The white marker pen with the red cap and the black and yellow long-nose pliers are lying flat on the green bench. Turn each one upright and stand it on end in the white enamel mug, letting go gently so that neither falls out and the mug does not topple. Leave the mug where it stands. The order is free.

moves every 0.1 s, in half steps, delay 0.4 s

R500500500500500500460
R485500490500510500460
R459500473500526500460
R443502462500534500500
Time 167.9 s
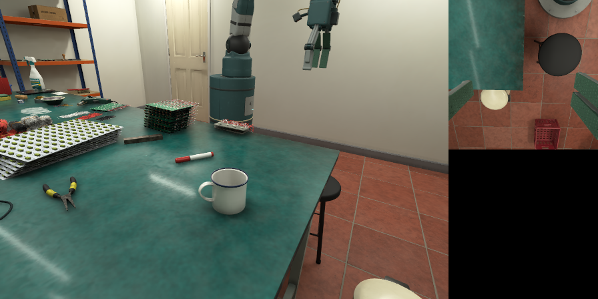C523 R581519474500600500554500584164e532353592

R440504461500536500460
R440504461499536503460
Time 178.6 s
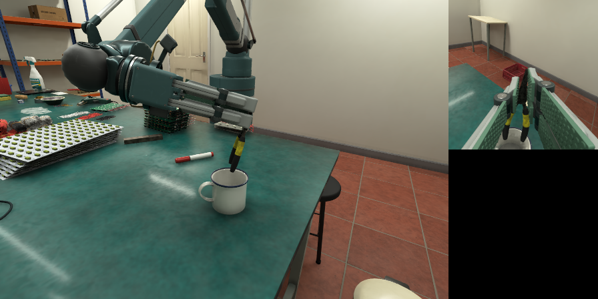C523 R508534366596526504508486401014e477440496

R502558499
R500544500
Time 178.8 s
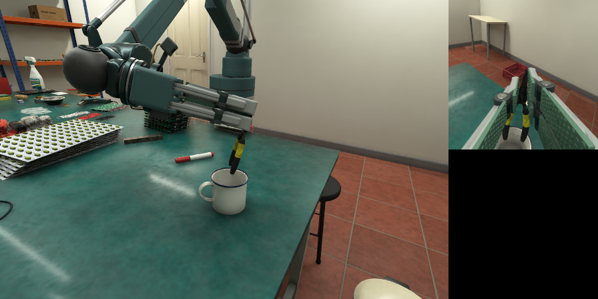C523 R508538366596526504508486401014e477444494

R501532502
R501526502
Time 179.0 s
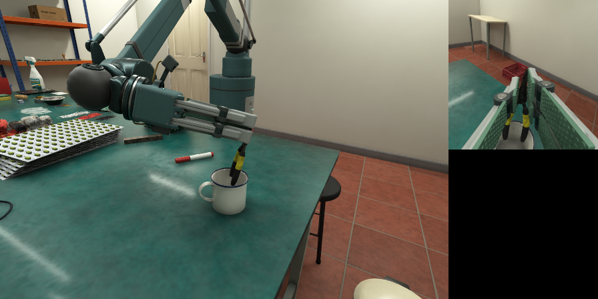C523 R509546366597525504508485401014e476449492

R500518500
R500512500
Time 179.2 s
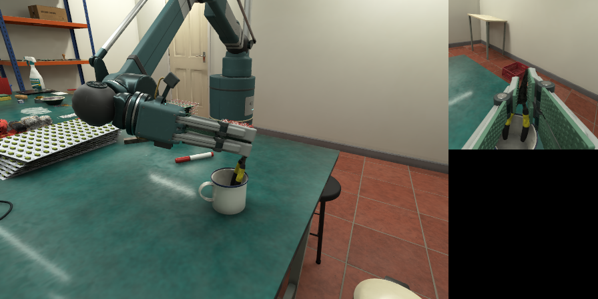C523 R509552366597524504508485401014e476453491

R500506500
hold
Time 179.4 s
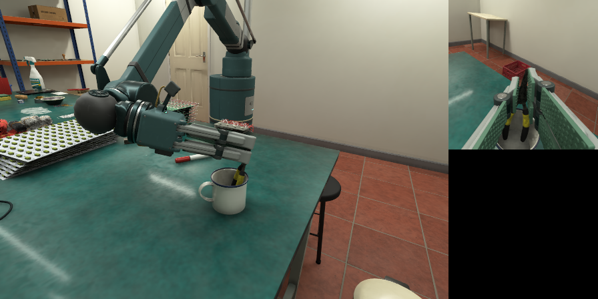C523 R509555366597525504508485401014e476454491

R500500500
hold
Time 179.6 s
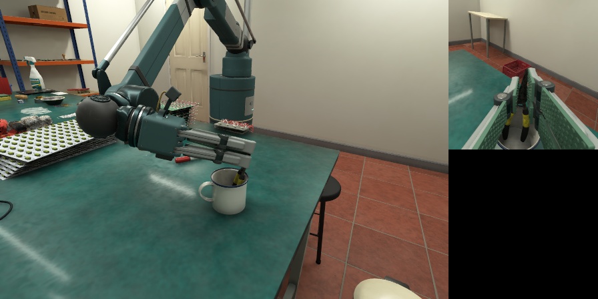C523 R509557366597525504508486401014e476456490

R500500500500500500521
hold
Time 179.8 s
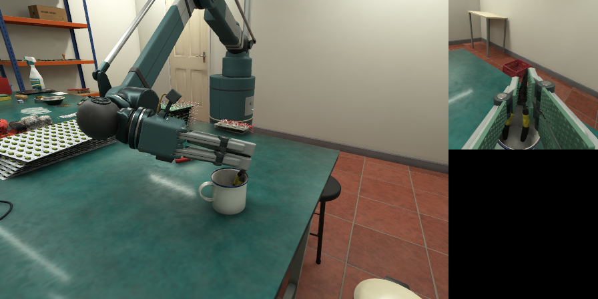C523 R509558366597525504508486401014e476456490

hold
hold
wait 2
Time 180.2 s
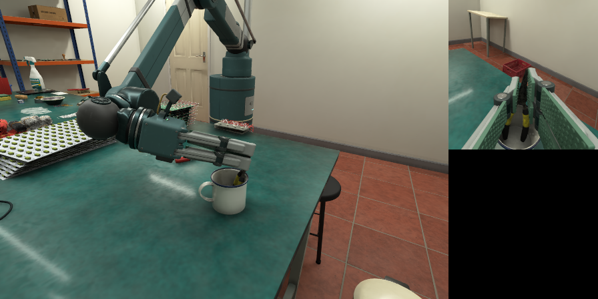C523 R509558366597526504508486401014e476456490

hold
hold
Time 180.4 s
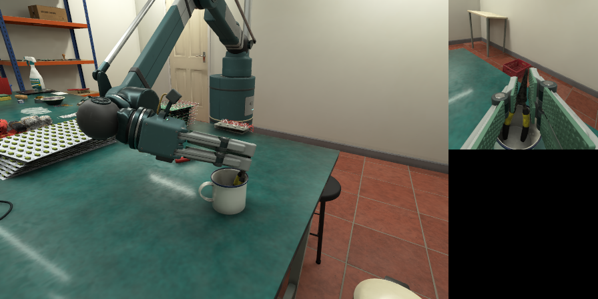C523 R509558366597525504508486401035e476456490

R477486504498500501512
R455472510499498503500
R446468522497496515500
R455478531494496529500
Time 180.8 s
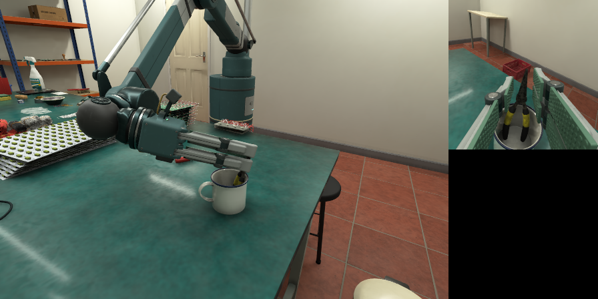C523 R509558366597525504508486401035e476456490

R460480547493494536500
R462488554494494538500
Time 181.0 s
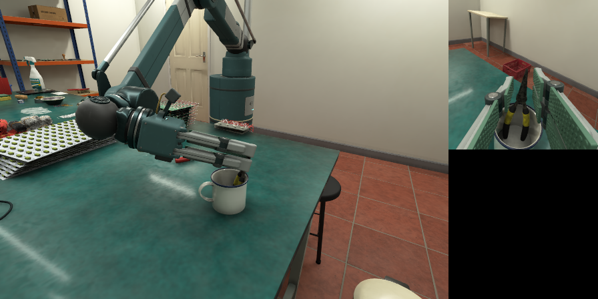C523 R505556367596526504508485401035e473454492

R467492563493494536500
R471498570493492536500
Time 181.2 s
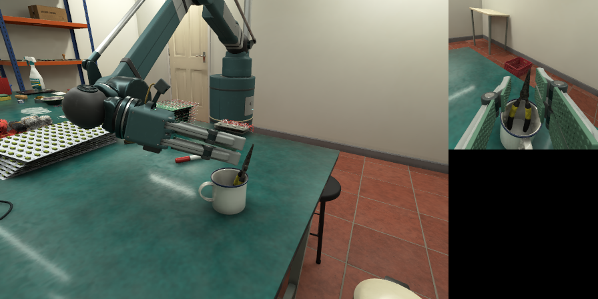C523 R500553369594533505511484402047e473445495

R478502578494492538500
R482506580495492540500
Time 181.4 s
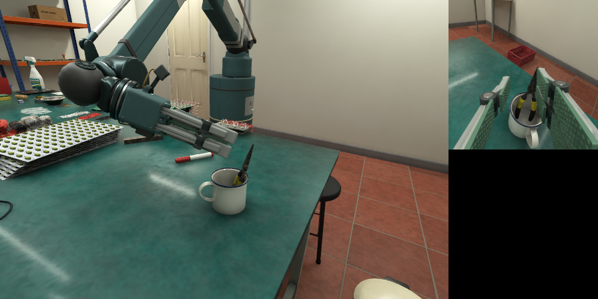C523 R496551375589545506515484402047e474434500

R487510584495492540500
R489514585494492538500
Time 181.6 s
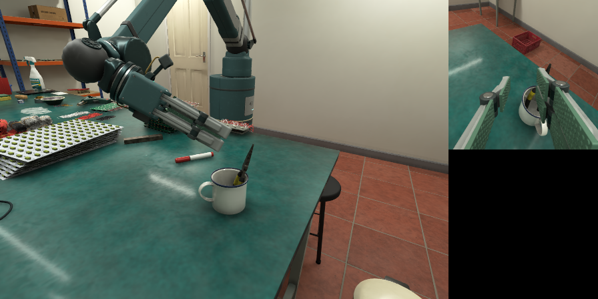C523 R492551382582556505518483403047e475423505

R491518584494492538500
R495524582495492540500
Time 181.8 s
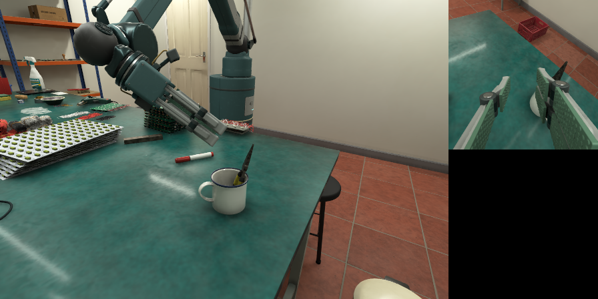C523 R489551391574567505522483404047e478412512

R498526580495490540500
R499528574495492540500
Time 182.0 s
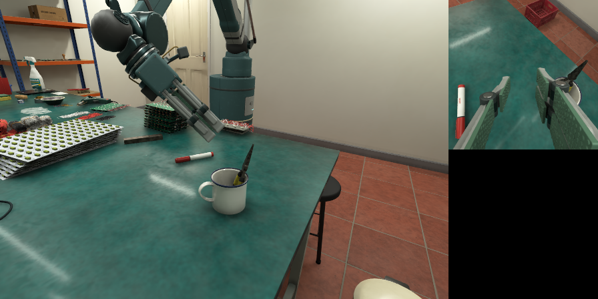C523 R488552400564577505527484405047e482402519

R500532567495492540500
R501534562497492539500
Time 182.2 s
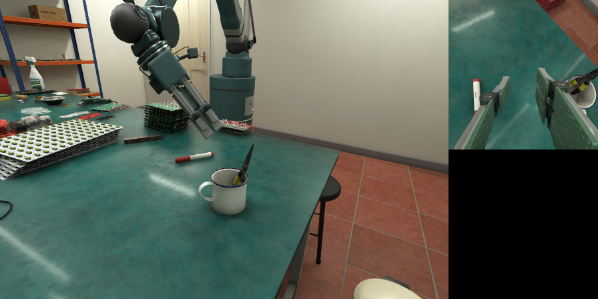C523 R487555409553585504531485406047e486394525

R501538550496494537500
R503538540494494538500
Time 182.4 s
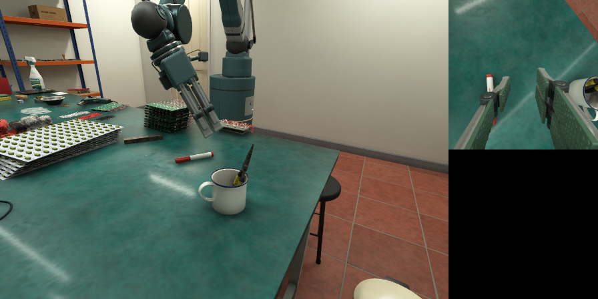C523 R487558418541591503535487407047e491387530

R501540530495492540500
R501538518496494537500
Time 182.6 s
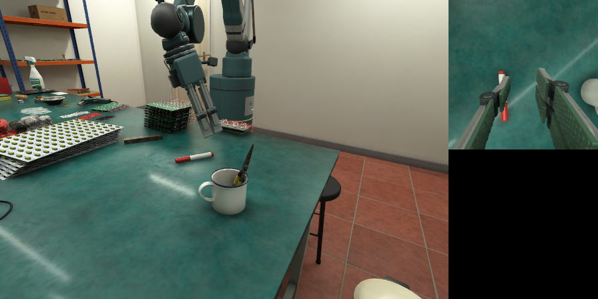C523 R486561425527596501539490408047e495383534

R501524506499496522500
hold
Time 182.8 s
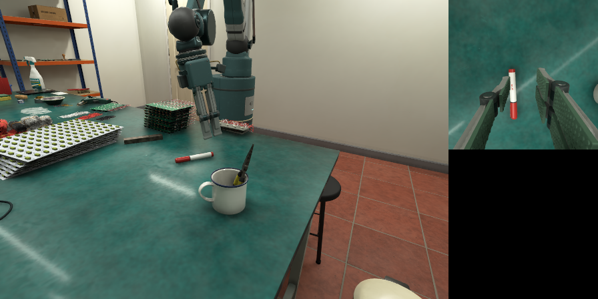C523 R486566430514599499542493409047e500381536

R500502500501500502500
hold
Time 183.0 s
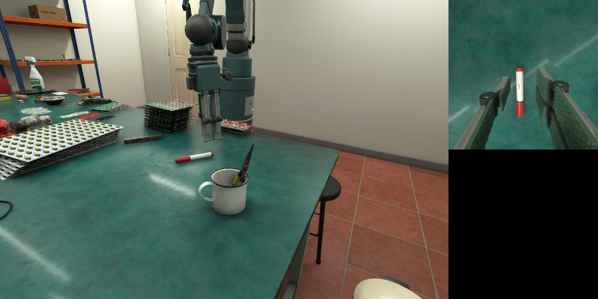C523 R486570433500600497545497411047e504381535

R502504499
R501526497
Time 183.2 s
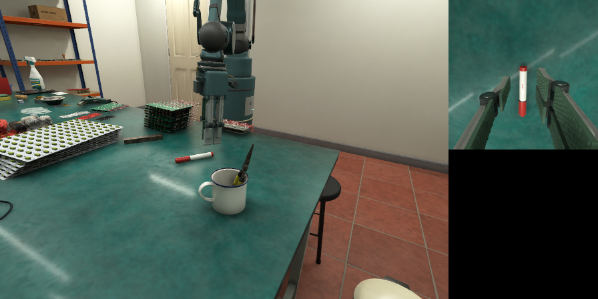C523 R486572434494600497546500411047e505381534

R498550497
R496552498
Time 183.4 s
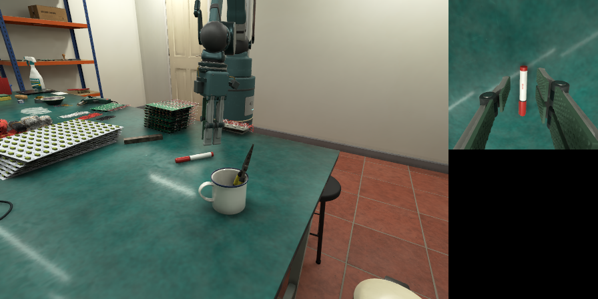C523 R487572434494600497546500411047e505381534

R500540500
R501530502
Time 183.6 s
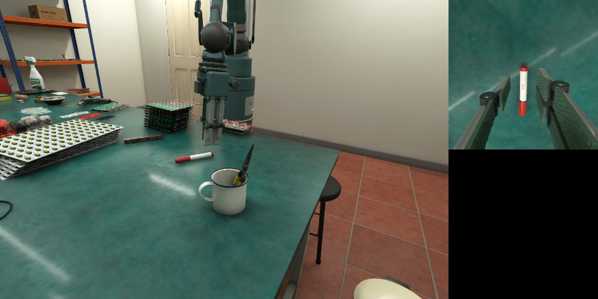C523 R487573434494600497546500411047e505383533

R500522500
R500510500
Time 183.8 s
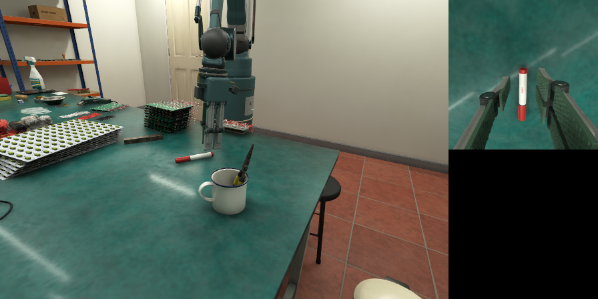C523 R486579433494600497546500411047e504387528

hold
hold
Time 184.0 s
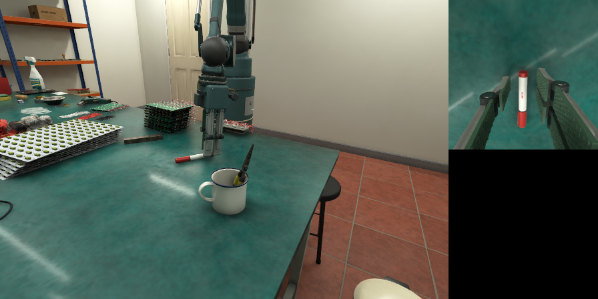C523 R486583434494600497546500411047e504389526

R500500500500500500463
hold
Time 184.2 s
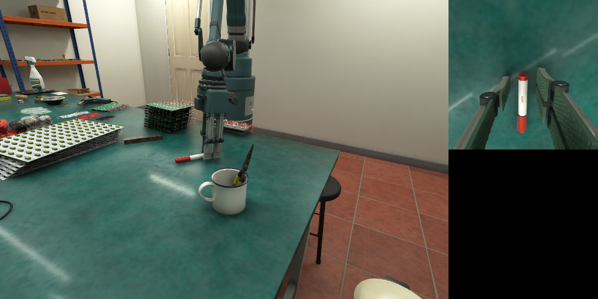C523 R486585433494600497546500411047e504390525

hold
hold
hold
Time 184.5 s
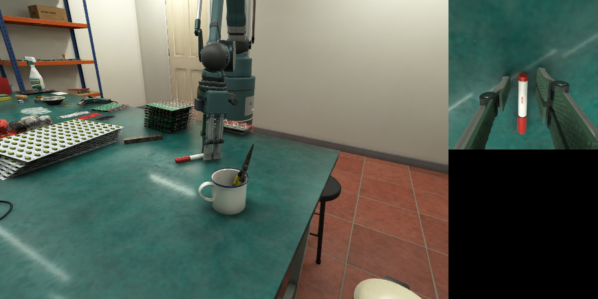C523 R486585433494600497546500411047e504390525

hold
hold
hold
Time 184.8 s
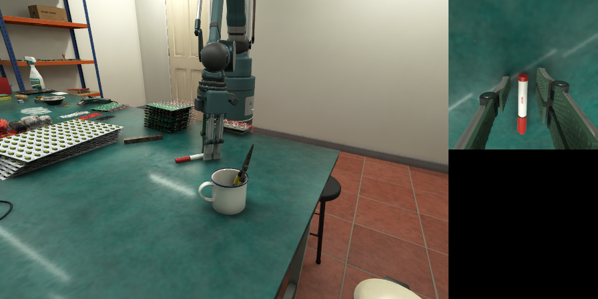C523 R486585433494600497546500411033e504390525

R500496500
R500478500501500497490
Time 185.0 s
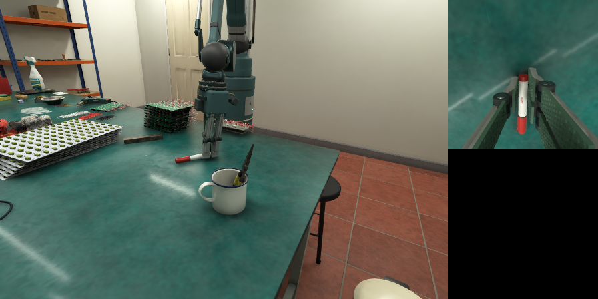C523 R486585433494600497546500411016e504390525

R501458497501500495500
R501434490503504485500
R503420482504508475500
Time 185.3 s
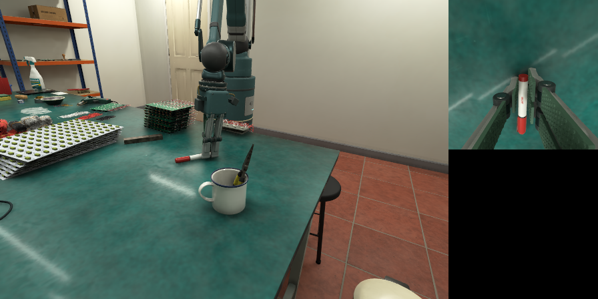C523 R486585433494600497546500411016e504389525

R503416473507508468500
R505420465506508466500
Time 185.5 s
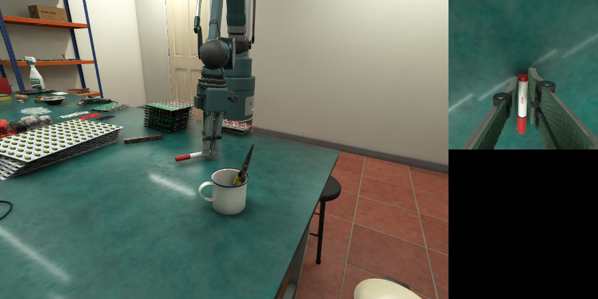C523 R486581433496600498546500411016e504387528

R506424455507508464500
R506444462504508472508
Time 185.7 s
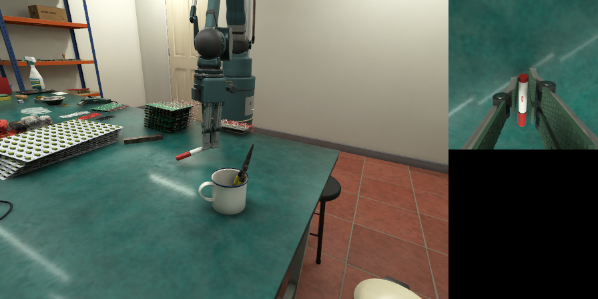C523 R487572431504600500543498410017e502383533

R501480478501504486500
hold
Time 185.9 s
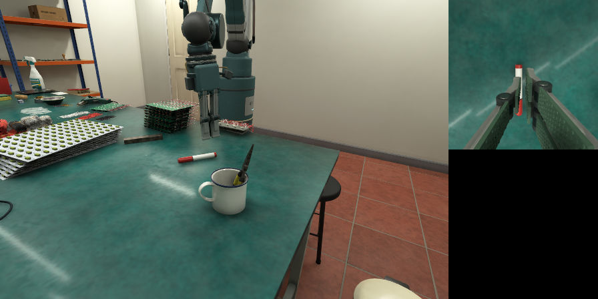C523 R487563428516599502540496408002e499382535

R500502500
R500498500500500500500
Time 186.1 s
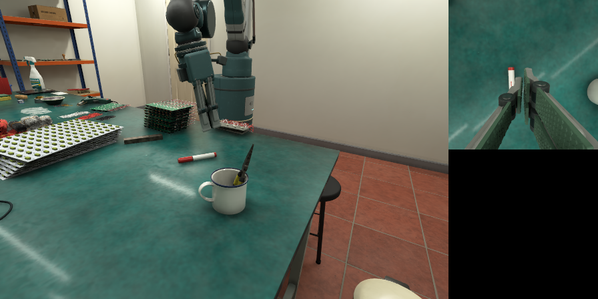C523 R488556423527596504537494407002e496383535

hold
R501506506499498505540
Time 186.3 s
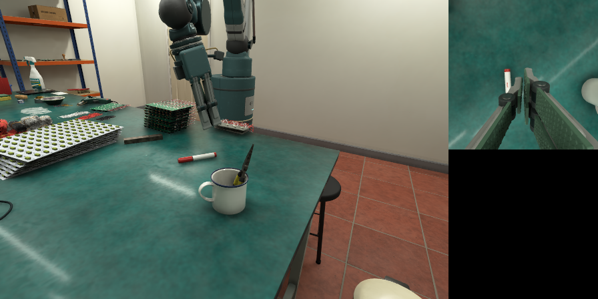C523 R488555422529596504536493407010e495383534

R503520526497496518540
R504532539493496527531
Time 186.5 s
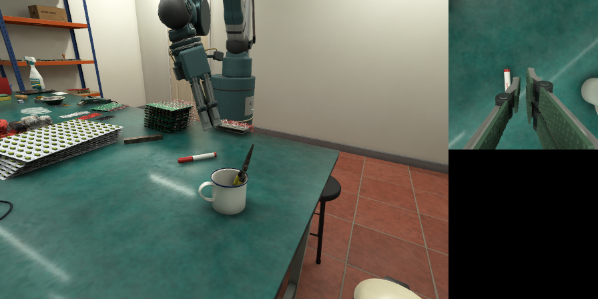C523 R488555423529596504536493407010e495383534

R504544539493496532500
R502552531493496532500
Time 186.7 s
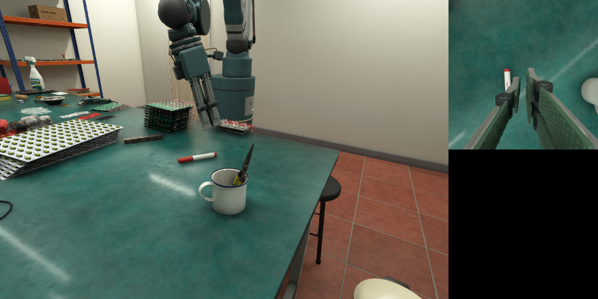C523 R488556423527596504537493407023e496383535

R500556521495494531500
R499546514496494525500
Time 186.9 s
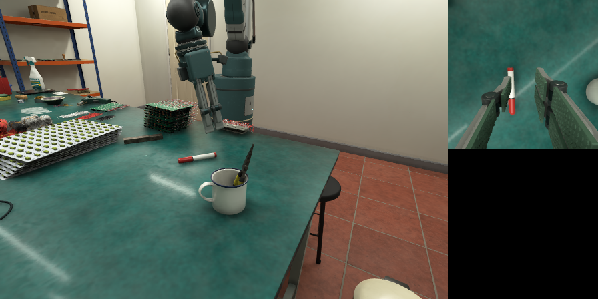C523 R488559427518598502539495408050e499380537

R502526503499498514500
hold
